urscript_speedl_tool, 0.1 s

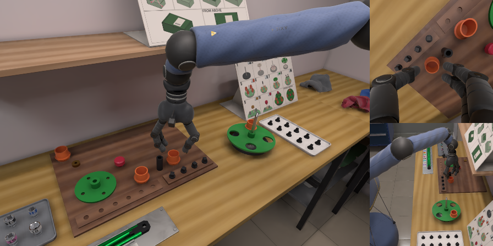R -8 492 597, 0 100 0, -98 0 18, 52, tips 0 -38 176, 15 36 178, -15 37 178. Base. Camera 574, 3 55 83, 100 -6 0

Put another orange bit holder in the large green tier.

speedl(in_tool([-0.001, 0.001, 0.061, 0.00, 0.00, 0.00]), a=5)
rq_move(171)
set_thumb([0.000, 0.034, 0.000])
set_index([0.000, -0.031, 0.001])
set_middle([0.000, -0.025, 0.000])
set_base([0.000, 0.000, 0.00])
